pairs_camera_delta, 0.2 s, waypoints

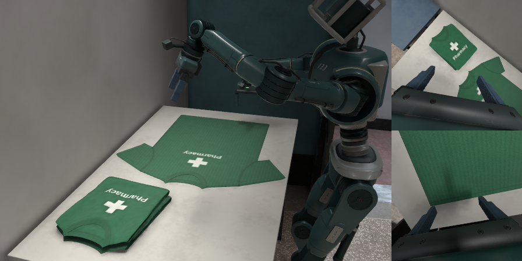R 269 -129 2098, 1 91 41, -96 -10 26, 99. L -70 -126 1282, -43 83 36, -12 -45 88, 100. Base. Camera 1658, -1 -91 -41

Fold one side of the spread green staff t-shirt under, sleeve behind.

R: position x=+0 y=+4 z=+2 rotation rx=+0.0 ry=+0.1 rz=+0.1 grip=-3 | L: position x=+13 y=+22 z=+24 rotation rx=+1.0 ry=-3.7 rz=-3.9 grip=-4 | base forward=+0 left=+0 turn_left=+0.0
